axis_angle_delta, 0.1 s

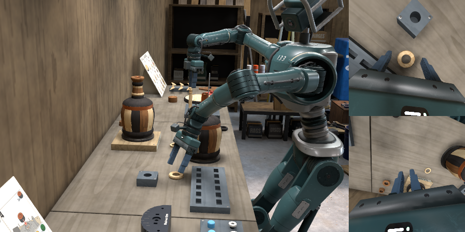R 467 -266 251, 3 2 -100, -51 86 0, 17. L 504 243 49, 37 21 -91, 51 -86 0, 78. Base. Camera 416 1632 634, 7 -96 -27, -100 -8 2

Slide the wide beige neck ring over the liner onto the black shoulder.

right position: 0.0 0.0 0.0
left position: -0.1 -0.1 -0.9; rotation: 0.63 -0.75 0.19 0.1
base: 0.0 0.0 0.0
